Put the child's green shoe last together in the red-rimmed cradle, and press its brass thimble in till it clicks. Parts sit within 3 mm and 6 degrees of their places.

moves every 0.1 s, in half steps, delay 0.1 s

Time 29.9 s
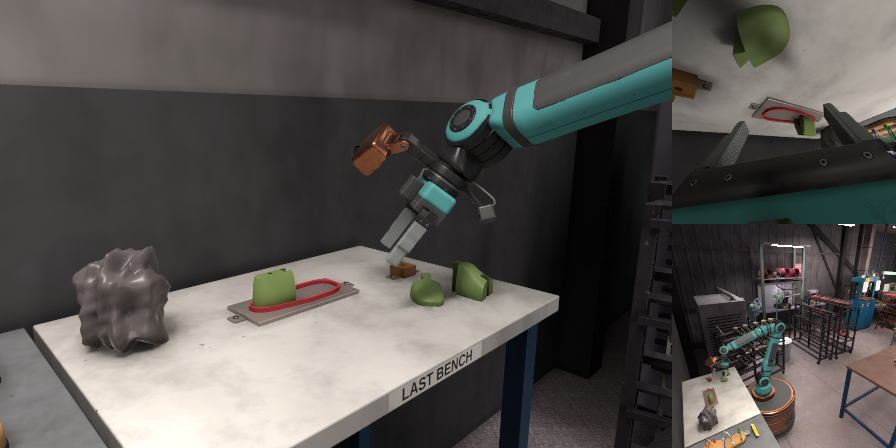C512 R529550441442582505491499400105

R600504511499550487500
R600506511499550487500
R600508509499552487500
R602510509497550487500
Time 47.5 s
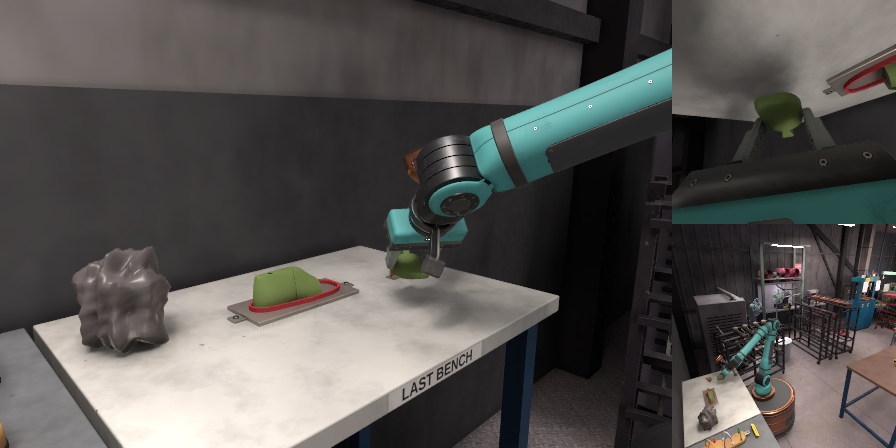C512 R533556447481569569403500474051

R465486501502446500500
R465488501502446502500
R467490499500448502500
R467490499500450502500
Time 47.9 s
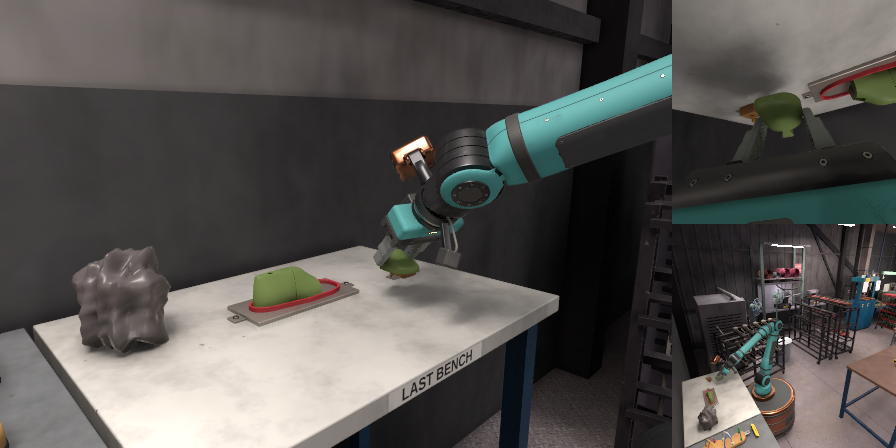C512 R527554447462570561416500446051

R467490499500452502500
R469490500502454502500
R471492500502456500500
R474492499502456500500
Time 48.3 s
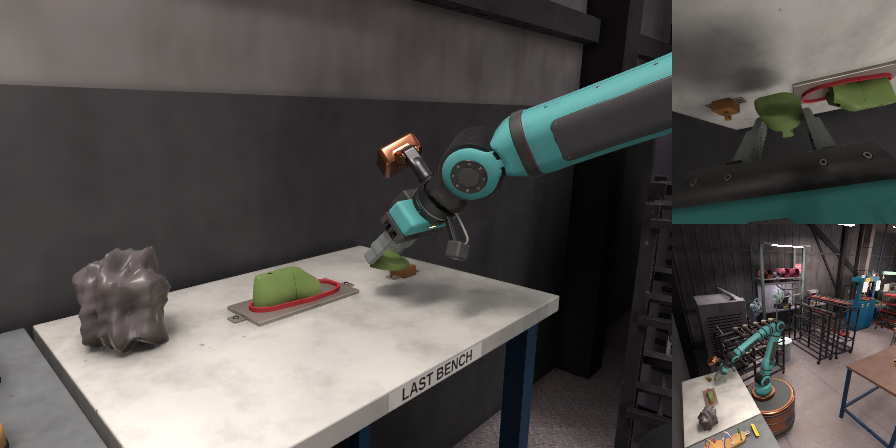C512 R522553447447570548432500426051

R474494499500458500500
R474494499500458502500
R472494498500456502500
R470492496500452502500
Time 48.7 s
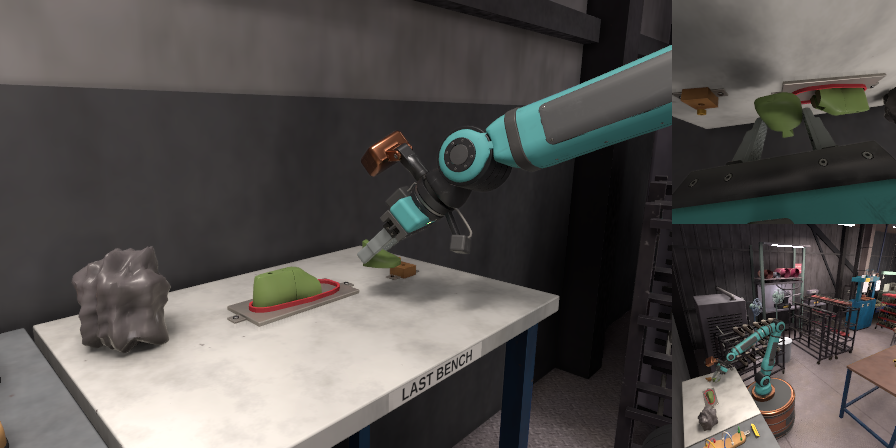C512 R518553447437570534452500412051

R468490495500448502500
R468492495502446502500
R468492495502446502500
R470492496502446502500
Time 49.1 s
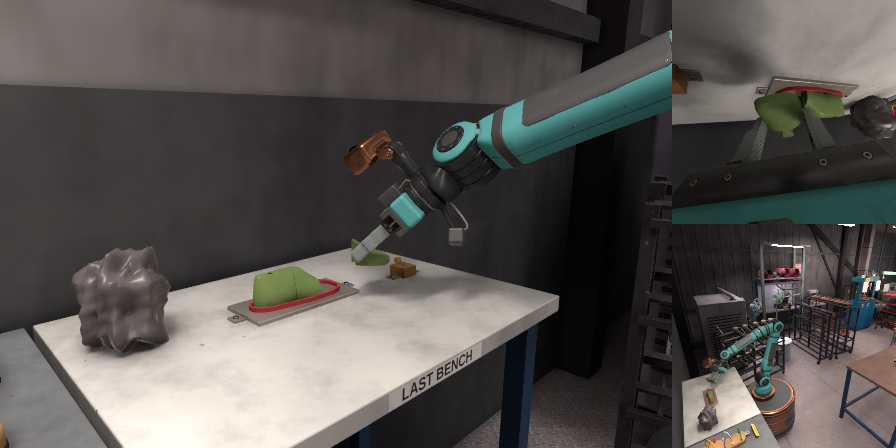C512 R513552447430569515479500402051

R472492496500448500500
R474492497500448500500
R475492495500448500500
R475492495500448500500
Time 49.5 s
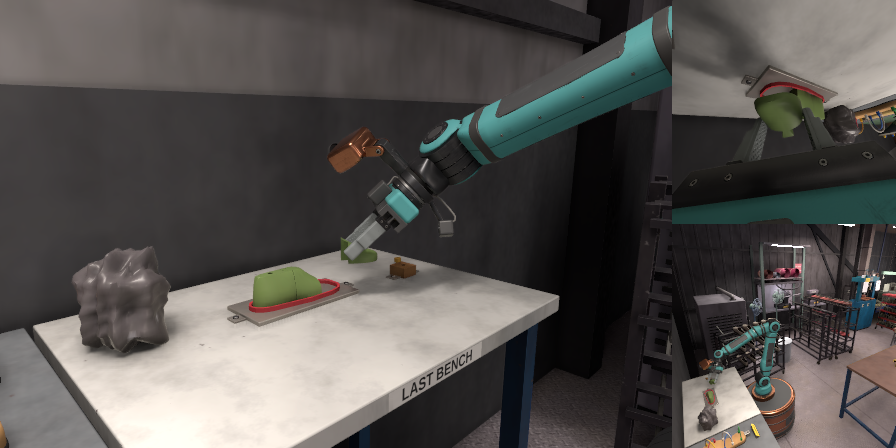C512 R508551447428569494508500400051

R477494495498448500500
R476494497498448500500
R478494497498448502500
R478494497498448502500
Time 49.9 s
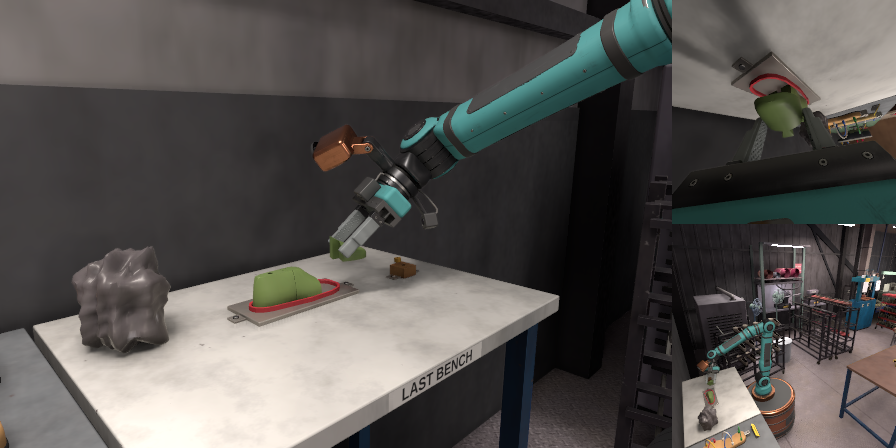C512 R504550446433570473537500407051

R476492497500448502500
R474492499500448500500
R471492502500456500500
R467492503498466500500
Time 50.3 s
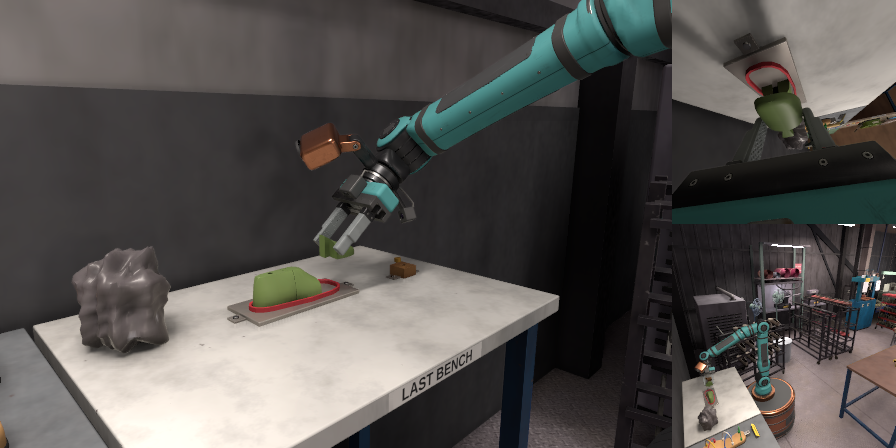C512 R500549446443569456562500421051

R473492502498478500500
hold
hold
hold
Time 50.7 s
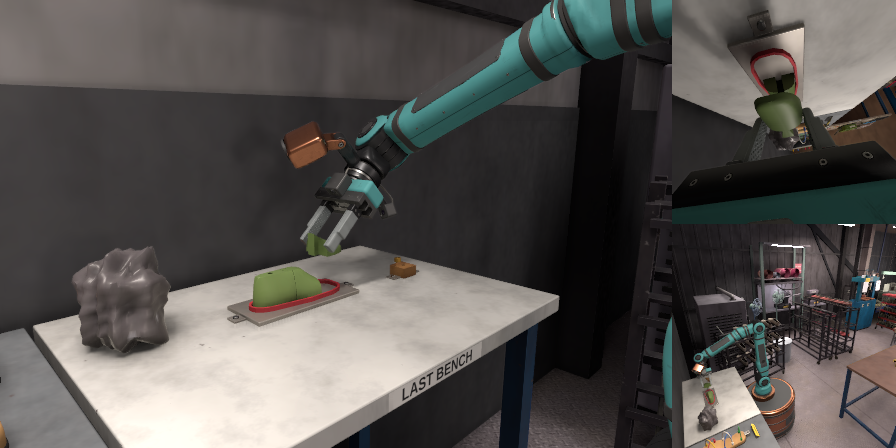C512 R496549447448569450569499428051

hold
R502498500
hold
hold
R504496501
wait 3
